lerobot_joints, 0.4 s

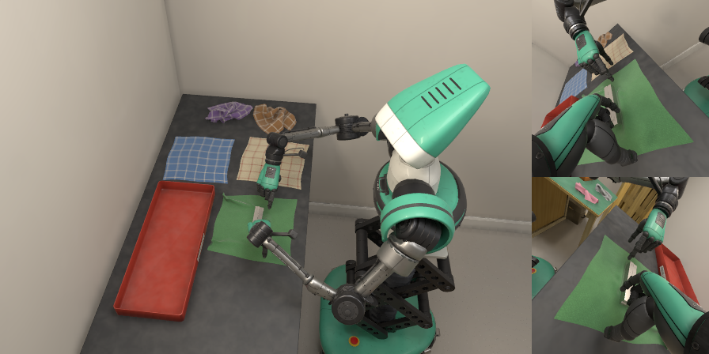R joints 44 38 -40 101 77 -78 -41, 469 -94 904, 1 0 -100, 15 99 0, 50, tips 15 2 125, 15 90 126, 6 43 74, -10 41 66, -21 39 60. L joints 36 29 -25 99 69 -90 -47, 473 113 905, 1 1 -100, -13 99 0, 54, tips 15 0 124, 15 -94 125, 7 -44 74, -10 -40 66, -21 -39 60. Torso joints 276. Base. Camera 352 1015 2229, 9 -67 -74, -99 -12 0
{"right_j1.pos": 44.4, "right_j2.pos": 38.0, "right_j3.pos": -40.2, "right_j4.pos": 100.7, "right_j5.pos": 77.5, "right_j6.pos": -78.0, "right_j7.pos": -40.9, "right_grip.pos": 52, "right_thumb_x.pos": 15.1, "right_thumb_y.pos": 1.6, "right_thumb_z.pos": 124.6, "right_index_x.pos": 15.0, "right_index_y.pos": 89.9, "right_index_z.pos": 126.3, "right_middle_x.pos": 6.2, "right_middle_y.pos": 43.4, "right_middle_z.pos": 74.1, "right_ring_x.pos": -9.5, "right_ring_y.pos": 40.6, "right_ring_z.pos": 65.8, "right_little_x.pos": -21.2, "right_little_y.pos": 39.1, "right_little_z.pos": 59.6, "left_j1.pos": 36.2, "left_j2.pos": 28.5, "left_j3.pos": -24.7, "left_j4.pos": 99.3, "left_j5.pos": 68.8, "left_j6.pos": -90.3, "left_j7.pos": -47.5, "left_grip.pos": 56, "left_thumb_x.pos": 15.4, "left_thumb_y.pos": 0.2, "left_thumb_z.pos": 124.2, "left_index_x.pos": 15.3, "left_index_y.pos": -94.4, "left_index_z.pos": 125.4, "left_middle_x.pos": 6.6, "left_middle_y.pos": -43.5, "left_middle_z.pos": 74.4, "left_ring_x.pos": -9.7, "left_ring_y.pos": -39.9, "left_ring_z.pos": 66.1, "left_little_x.pos": -21.0, "left_little_y.pos": -39.0, "left_little_z.pos": 59.6, "t1.pos": 276.2, "forward.pos": 0.0, "left.pos": 0.0, "turn_left.pos": 0.0}

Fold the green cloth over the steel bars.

{"right_j1.pos": 37.2, "right_j2.pos": 43.9, "right_j3.pos": -39.6, "right_j4.pos": 112.7, "right_j5.pos": 79.8, "right_j6.pos": -77.6, "right_j7.pos": -41.8, "right_grip.pos": 47, "right_thumb_x.pos": 15.0, "right_thumb_y.pos": 7.6, "right_thumb_z.pos": 124.6, "right_index_x.pos": 14.9, "right_index_y.pos": 86.7, "right_index_z.pos": 125.8, "right_middle_x.pos": 6.2, "right_middle_y.pos": 43.4, "right_middle_z.pos": 74.7, "right_ring_x.pos": -9.5, "right_ring_y.pos": 40.7, "right_ring_z.pos": 65.9, "right_little_x.pos": -21.0, "right_little_y.pos": 38.8, "right_little_z.pos": 60.2, "left_j1.pos": 26.9, "left_j2.pos": 33.6, "left_j3.pos": -23.1, "left_j4.pos": 112.1, "left_j5.pos": 71.8, "left_j6.pos": -90.9, "left_j7.pos": -47.3, "left_grip.pos": 38, "left_thumb_x.pos": 15.4, "left_thumb_y.pos": -13.8, "left_thumb_z.pos": 124.4, "left_index_x.pos": 15.4, "left_index_y.pos": -80.9, "left_index_z.pos": 125.5, "left_middle_x.pos": 6.6, "left_middle_y.pos": -43.5, "left_middle_z.pos": 72.4, "left_ring_x.pos": -9.7, "left_ring_y.pos": -39.9, "left_ring_z.pos": 64.1, "left_little_x.pos": -21.0, "left_little_y.pos": -39.0, "left_little_z.pos": 58.6, "t1.pos": 276.2, "forward.pos": 0.0, "left.pos": 0.0, "turn_left.pos": 0.0}
